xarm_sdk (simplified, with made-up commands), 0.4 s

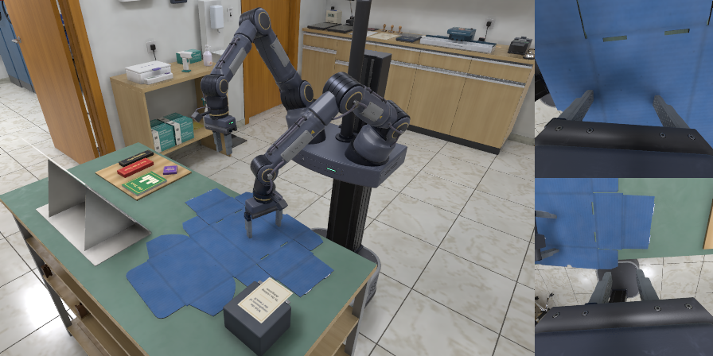R 488 -202 190, 0 11 -99, -1 -99 -11, 40. L 562 47 15, 0 0 -100, 95 -31 0, 100. Base. Camera 1247 635 770, -65 -55 -53, -65 76 0
right.set_servo_cartesian([488.2, -202.1, 189.8, -173.4, -0.1, -0.6])
right.set_gripper_position(308)
left.set_servo_cartesian([562.5, 46.8, 15.2, -180.0, 0.1, 72.1])
left.set_gripper_position(771)
base.move(0.0, 0.0, 0.0)

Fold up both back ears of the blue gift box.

right.set_servo_cartesian([488.5, -201.9, 190.1, -173.4, -0.1, -0.6])
left.set_servo_cartesian([525.5, 62.4, 10.9, -179.9, 0.1, 57.9])
left.set_gripper_position(773)
base.move(0.0, 0.1, 0.0)
